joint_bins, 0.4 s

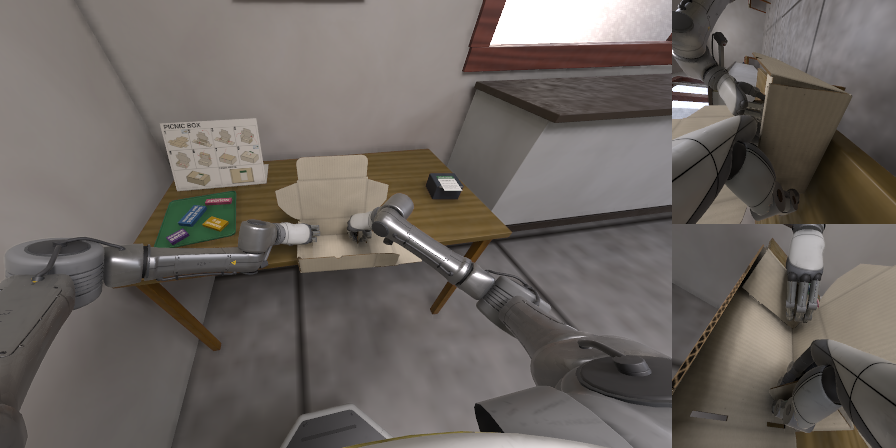R joints 29 36 -33 101 48 -63 -25, 668 -203 819, 23 -12 -96, 47 88 0, 0, tips 17 40 133, 23 55 133, 6 54 134, -11 55 130. L joints 65 40 -96 91 4 -14 20, 694 3 841, 68 -7 -73, 10 99 0, 44, tips 14 -25 133, 25 -84 136, 6 -85 135, -11 -95 131. Torso joints 742. Base. Head -11 44. Camera 131 -14 1444, 70 -13 -70, -19 -98 0

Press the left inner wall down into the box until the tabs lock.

128 128 128 128 128 128 128 0 128 128 128 128 128 128 128 128 128 128 128 128 128 129 128 129 127 128 128 60 129 121 127 128 134 127 128 132 128 128 130 128 128 128 128 128 128 128
